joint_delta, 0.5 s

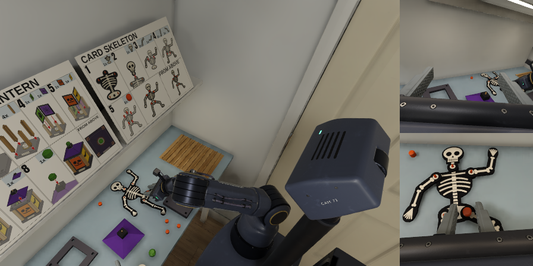R joints -51 77 -54 114 152 41 53, 550 -75 28, 69 19 -70, 27 -96 0, 30. L joints 62 12 -1 142 91 77 12, 361 307 246, 92 -39 -7, -38 -92 6, 110. Torso joints 511. Base. Camera 68 346 1053, 36 -61 -70, -81 -58 10

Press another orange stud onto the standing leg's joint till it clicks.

R438412479632388587430500 L500498500500500500503500 T499 B500500500
